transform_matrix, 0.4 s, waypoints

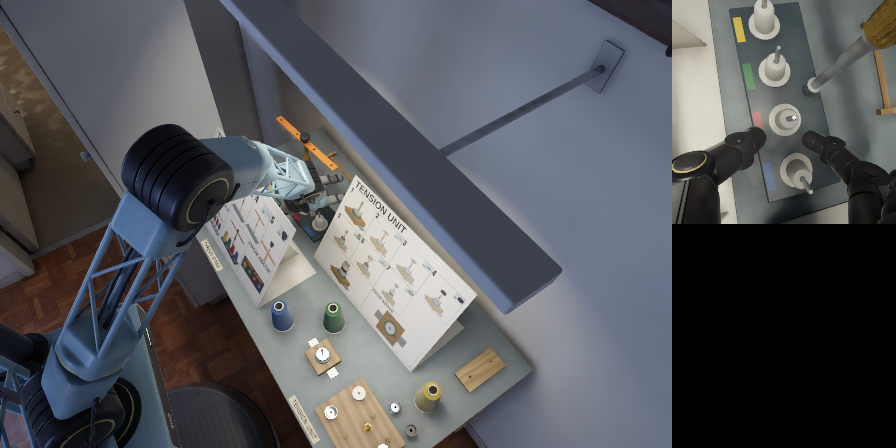R 666 388 898, 12 42 -90, 99 -7 10, 38, tips 0 -32 176, 30 124 157, 0 30 178, -30 125 157. Base. Camera 419 -375 1982, 23 51 -83, 90 -44 -2
matrix: 0.017 0.993 0.120 0.666 0.906 -0.066 0.419 0.388 0.424 0.102 -0.900 0.898; gripper: 0.038; thumb: 0.000 -0.032 0.176; index: 0.030 0.124 0.157; middle: 0.000 0.030 0.178; ring: -0.030 0.125 0.157
base: 0.000 0.000 0.000

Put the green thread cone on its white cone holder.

matrix: -0.352 0.935 0.031 0.652 0.892 0.326 0.313 0.337 0.282 0.138 -0.949 0.947; gripper: 0.039; thumb: 0.000 -0.033 0.176; ring: -0.030 0.125 0.156
